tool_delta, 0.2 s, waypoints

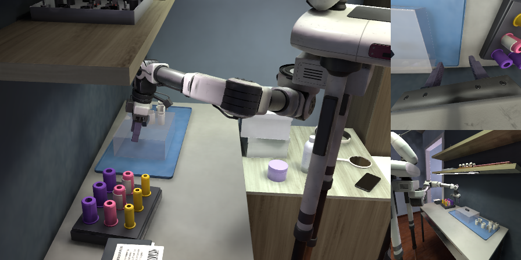R -182 622 1159, -21 98 -4, 16 -1 -99, 60. Base. Camera 1555, 1 46 89, 100 -3 0

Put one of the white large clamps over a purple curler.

R513433497500498498500 B500500500
